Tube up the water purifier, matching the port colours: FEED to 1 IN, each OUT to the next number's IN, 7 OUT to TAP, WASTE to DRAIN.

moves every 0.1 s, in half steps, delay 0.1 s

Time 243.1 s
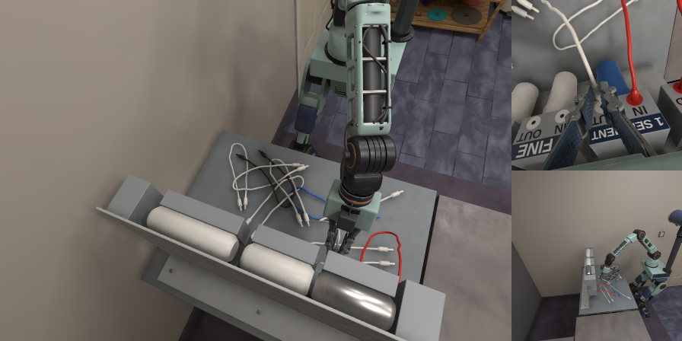C561 R523682294484593466591500459013e539576395

hold
hold
hold
hold
hold
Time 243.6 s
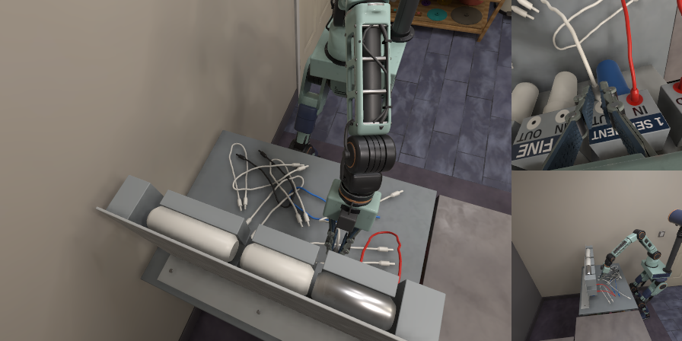C561 R523682294484593465591500459013e539576396

hold
hold
hold
hold
hold
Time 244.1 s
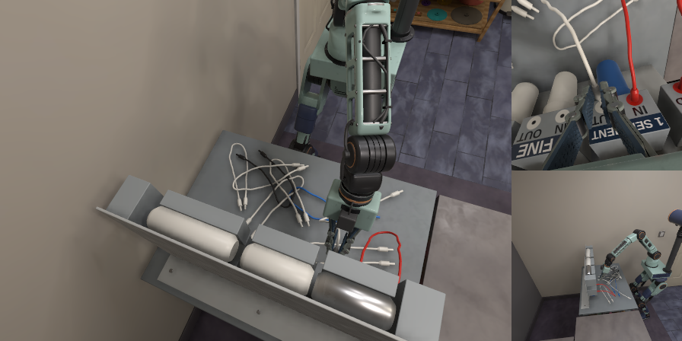C561 R523682294484593465591500459013e539576396

hold
R496502490498500500500
R491504481
R491504481498500500500
R494502485
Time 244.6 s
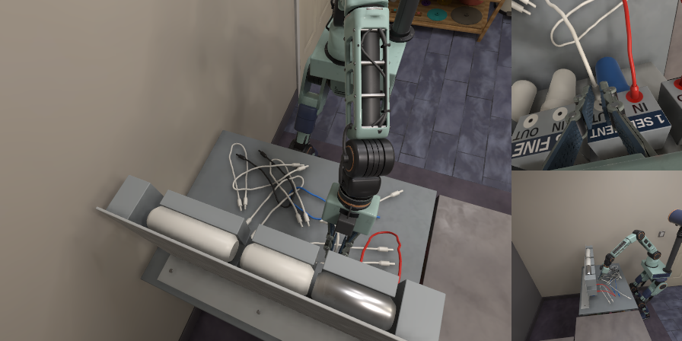C561 R522683291484592465591500459013e538577394

R494498487
R494500489
R496500490
hold
hold
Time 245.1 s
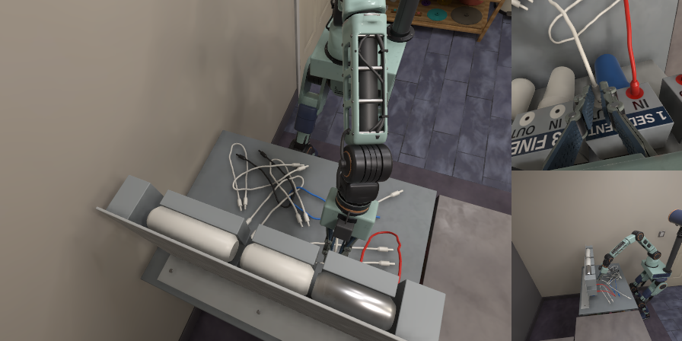C561 R521683289484592465591500459013e537579392

R494500487
R491500479
R487500472
R487500470
R484500462
R481500456
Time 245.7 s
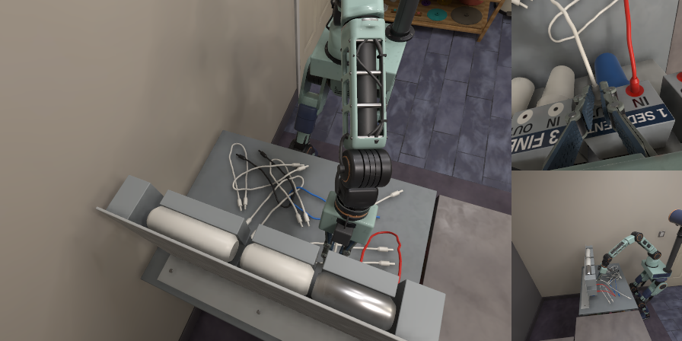C561 R520683288485593467591500459013e537582390

R482500462
R485500466
R490500475488500504500
R494500489
R499500496
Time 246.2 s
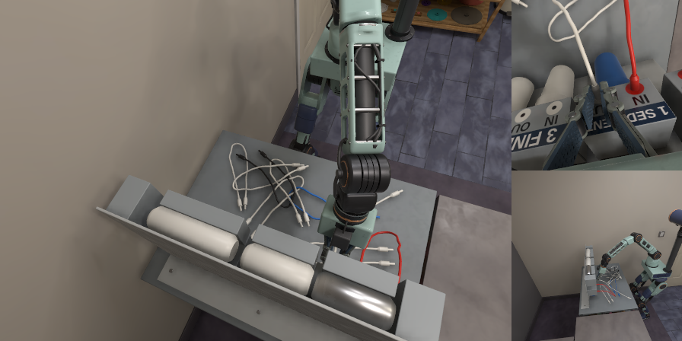C561 R519683286485594468591500459013e536583389

R500500502
hold
R497500496500500500513
R497500496500500500500
hold
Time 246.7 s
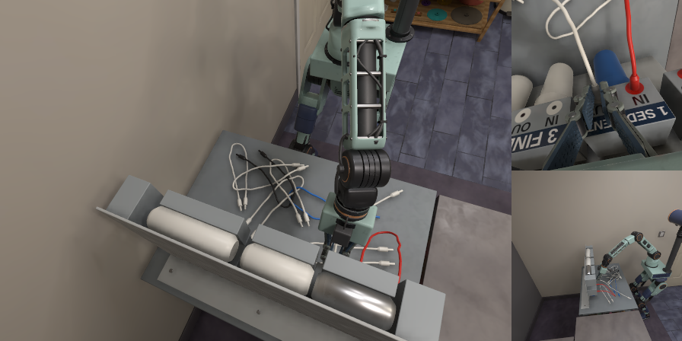C561 R519683286484592464591500459014e537581391

hold
hold
hold
R508476513
R521456529500498500500
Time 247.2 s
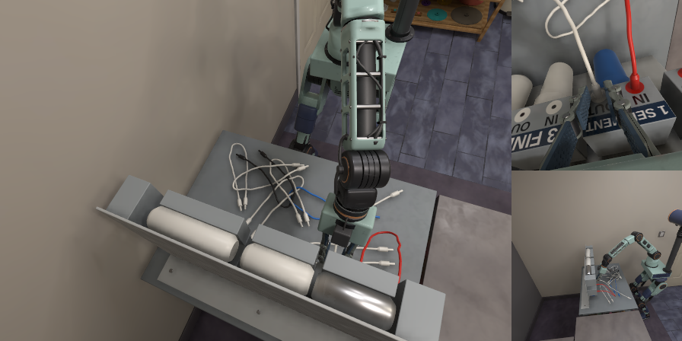C561 R519682287484592464591500459026e537581391

R540462550507482503500
R553484565513464506500
R555498564517454505500
R554506560517450503500
R551512553517448503500
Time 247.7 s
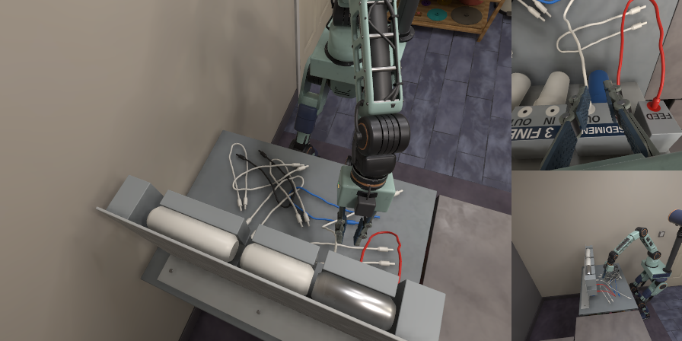C561 R532676301490594469599506486026e539572401

R548516551516446501500e476496514
R546516549516444500500
R542516546514444500500
R544516546514444498500
R544518546512444496500
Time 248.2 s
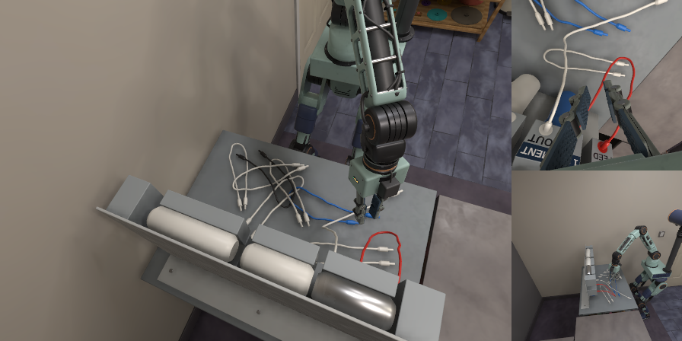C561 R543679314501598478594507533026e534570406

R539518542509444495500
R541518542509444493500
R541518542507444493500
R541520544507444491500
R541522544504444489500
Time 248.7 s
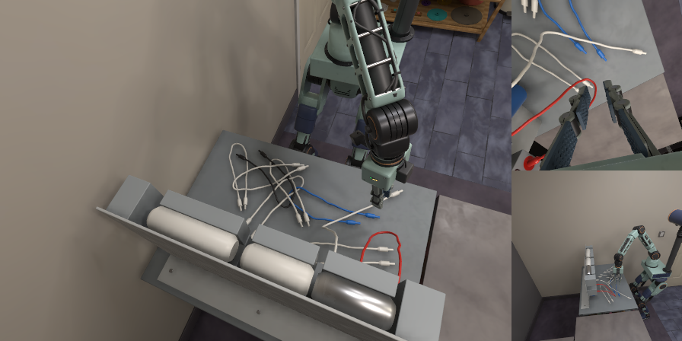C561 R556685327515599492560498580026e527571406

R539524542502444488500
R539528542500446488500
R539532542500446486500
R538540539500444486500e456540477
R534548533498446484500
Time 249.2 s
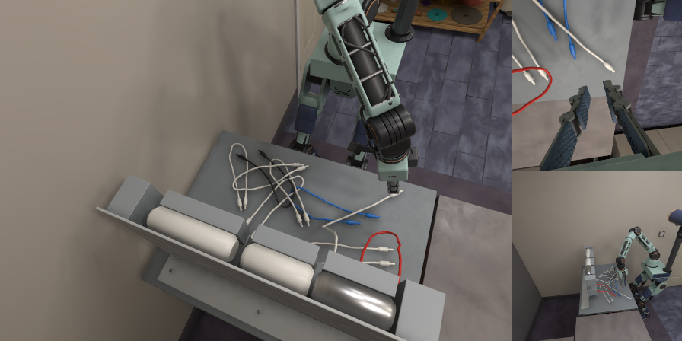C561 R567693339527596504511493599026e519577404

R529562528495448483500
R521570521493452483500
R519576515494460487500
R516574512496470490500
R513564508497484494500
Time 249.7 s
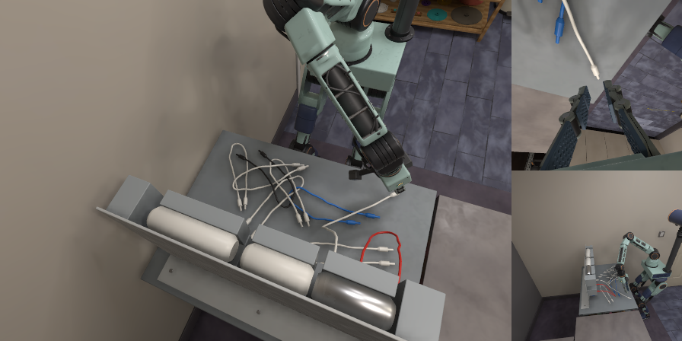C561 R574711345536592515466498594026e508593394

R509550505
R505528503
hold
hold
hold
R506528499
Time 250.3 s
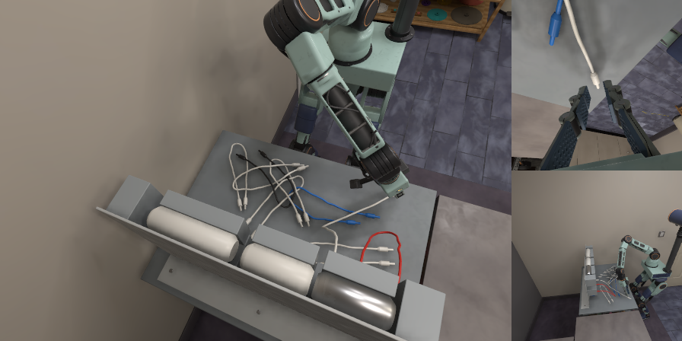C561 R576720346537592515462500592026e507601389

R510552500498502502500
R510550500
R507532503
R504520501
R502514502
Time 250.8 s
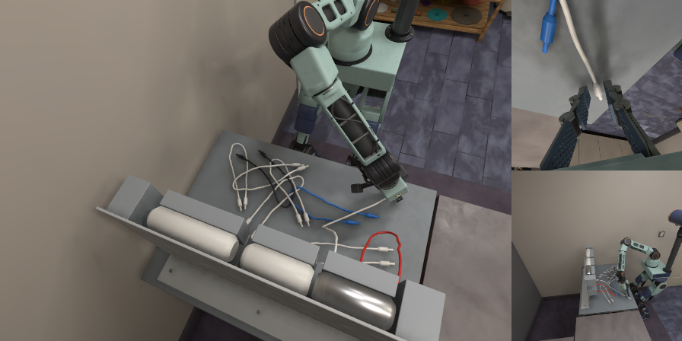C561 R578729346536592515462500593026e509606385

hold
R500504500500500500474
hold
hold
hold
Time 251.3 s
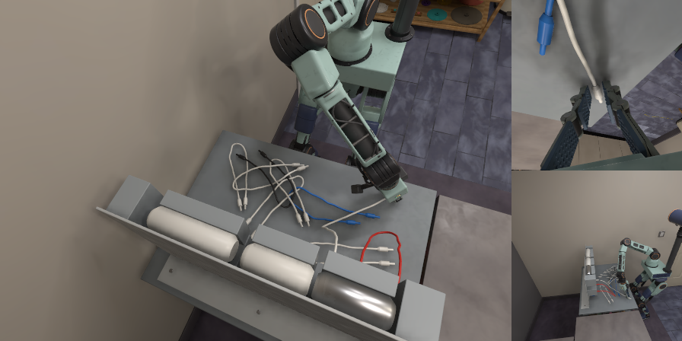C561 R578731347536592515462500593017e509607384

hold
hold
hold
hold
R496476499
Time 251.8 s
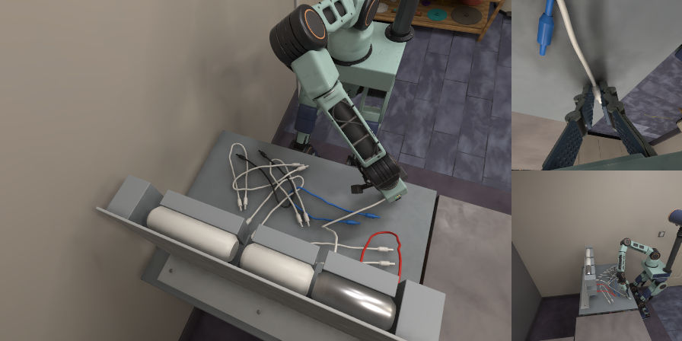C561 R578731346536592515462500593013e509607384

R485448494
R462426492501506504500
R444418489503514506500
R435428488505528509500
R431442486508542513500
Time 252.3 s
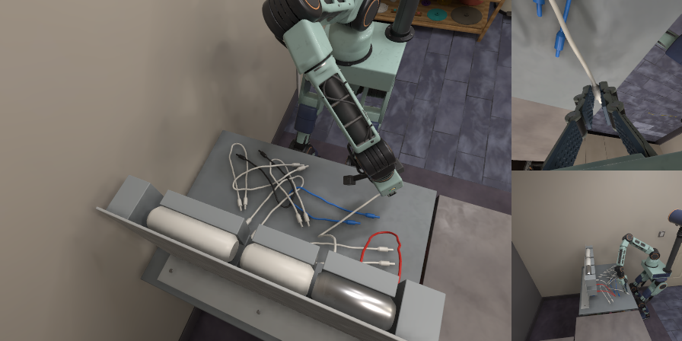C561 R568714344534593512470499595013e507597392

R433456488506548515500
R433462488504548516500
R433466488504550514500
R435470488502552514500
R438474489502552514500
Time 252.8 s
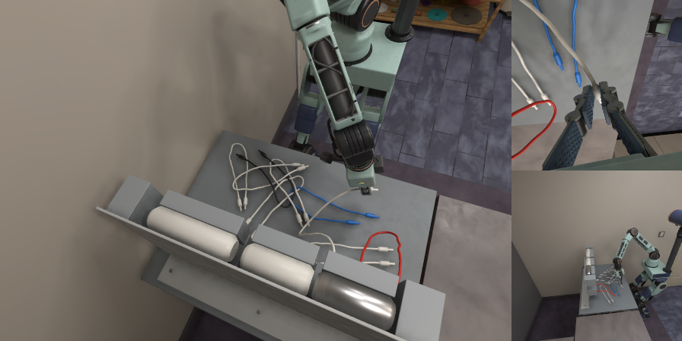C561 R550703341525597503517493598013e510582404

R440474489500554512500
R439474487498554510500
R442472489498552510500
R444474491497552509500
R444476491495552509500
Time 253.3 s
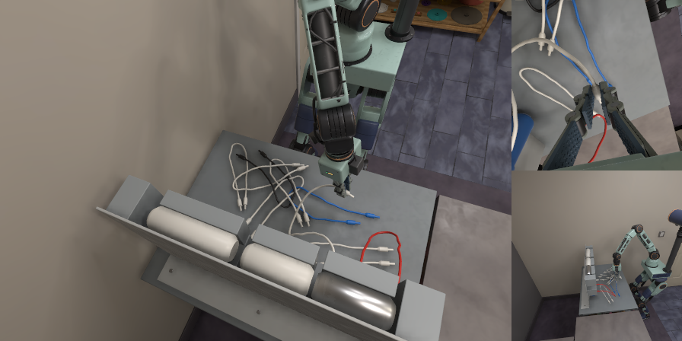C561 R535696338515599493559497581013e517572412

R442474491493554507500
R442474489491554505500
R440474489490552504500
R440474489490552504500
R440472489490552502500
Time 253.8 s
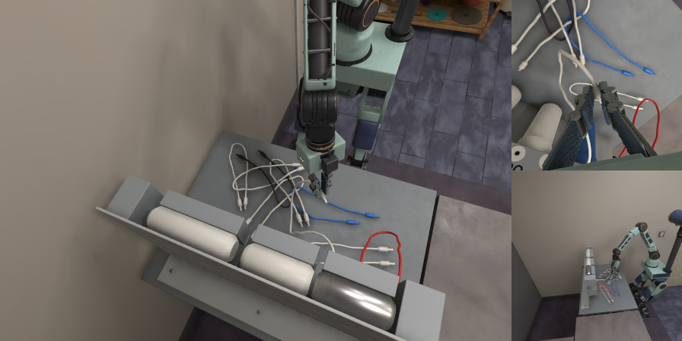C561 R519689335503598481591505541013e524566417

R438470489488554500500
R436470490486552500500
R433472488486550498500
R431472484485548496500
R424472481485548496500
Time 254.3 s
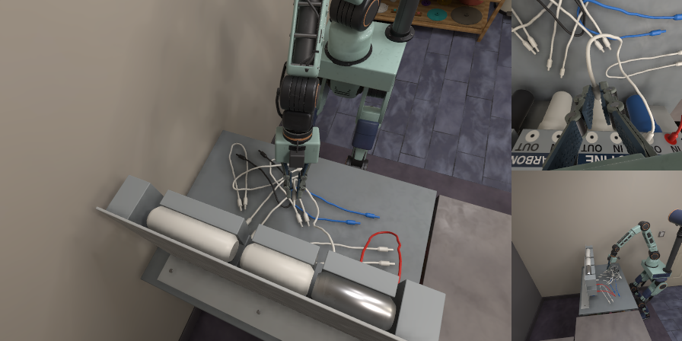C561 R501681332492595471599506491013e528563421

R417476474488540498500
R412484465490532498500
R418504454493518497500
R433520448496506501500
R458530452
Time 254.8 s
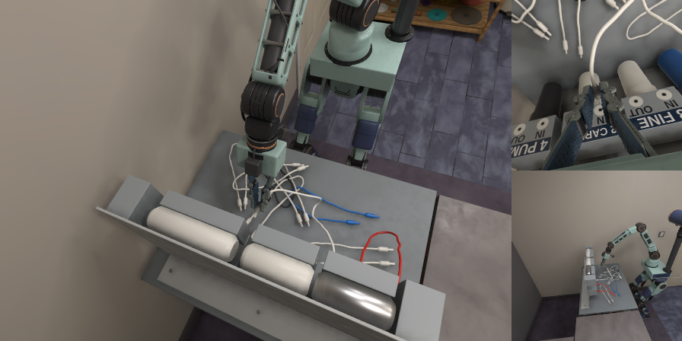C561 R477677322485593465591500458013e522567417

R480528465
R493516481
R497506494
hold
hold
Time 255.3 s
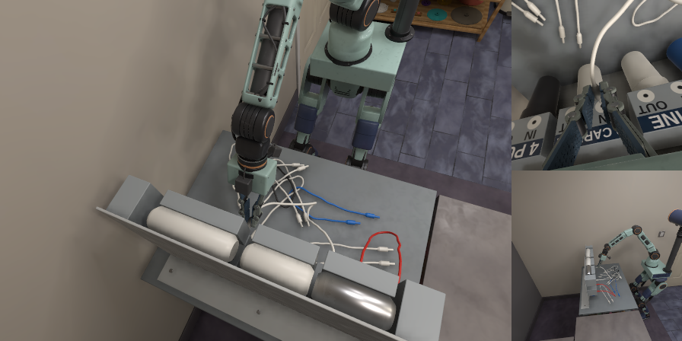C561 R472682316484592465591500459013e517574409

hold
R496500490500502500500e490508498
R493502481e488512490
R493504481e492512487
R496502484498500500500e496510490
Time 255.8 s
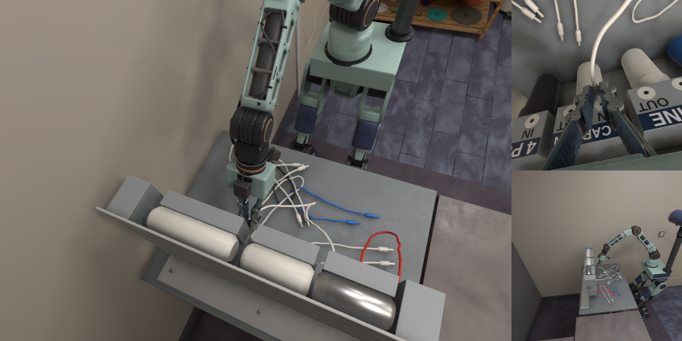C561 R471683314483592465591500458013e516575408

R494498487
R494498487
hold
hold
hold
R496500486
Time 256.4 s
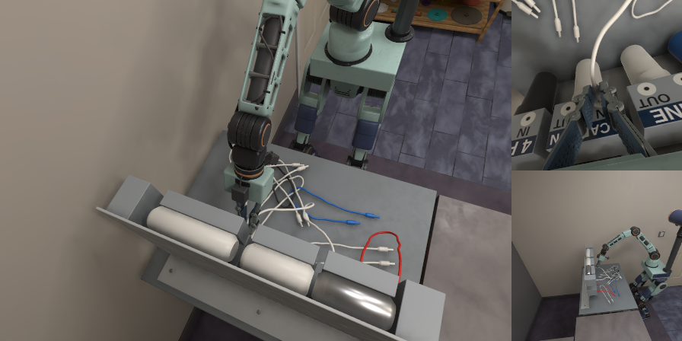C561 R471683312483592465591500458013e515577407

R493500479
R490500473
R487500470
R484500462
R481500458
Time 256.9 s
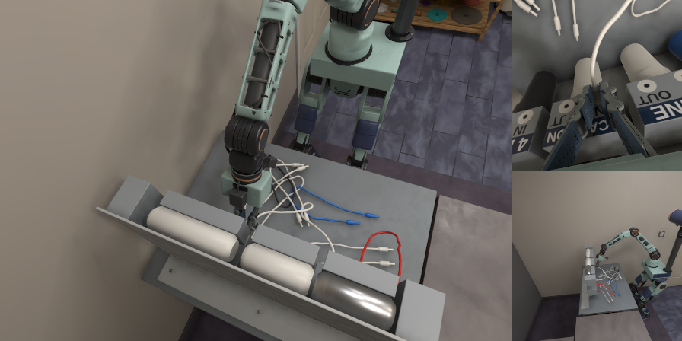C561 R470683310484593467591500458013e514579404

R484500462
R486500464
R490500477
R496500488
R500500498
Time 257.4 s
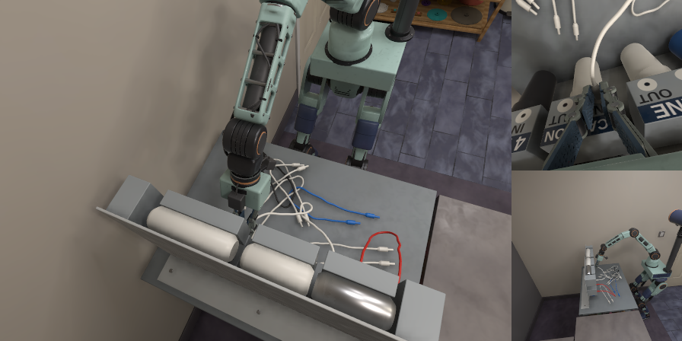C561 R469683309484593467591500458013e513581403

R503498504
R502498500
R499498496500500500513
hold
hold
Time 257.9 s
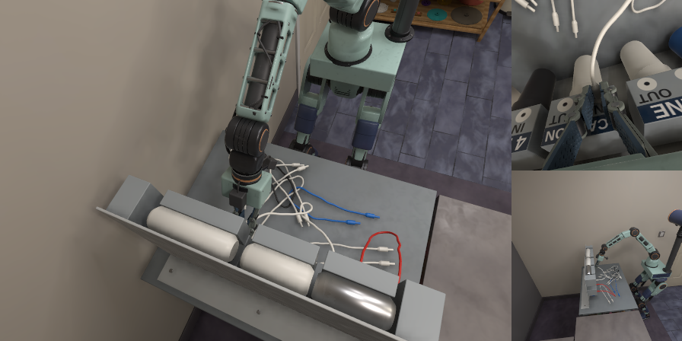C561 R469683309483592465591501458017e514579405

hold
hold
hold
R506476511500500500495
R515452528500498500500
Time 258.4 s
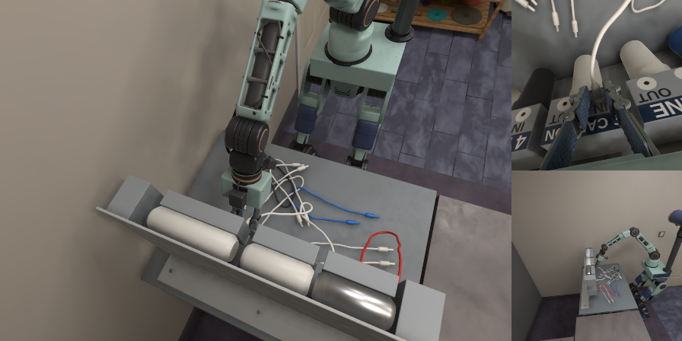C561 R469682309483592465591500458026e514579405

R525438557504488501500
R532442576509476503500
R536450586513464504500
R536462586515454504500
R535470582515450504500
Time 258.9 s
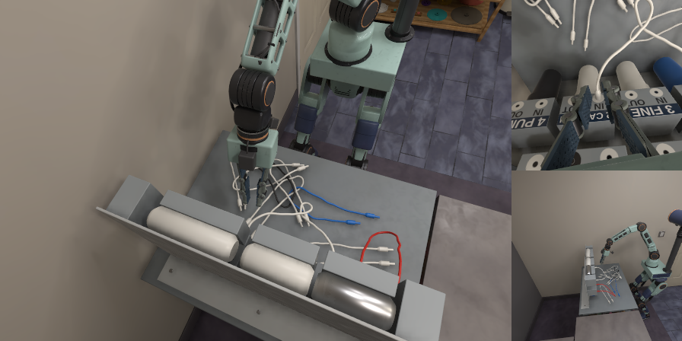C561 R476668324486593467596505474021e520567420

R533476580515450504500
R535482582515448504500
R535492580514448502500
R532506578512446500500
R530518574512446498500
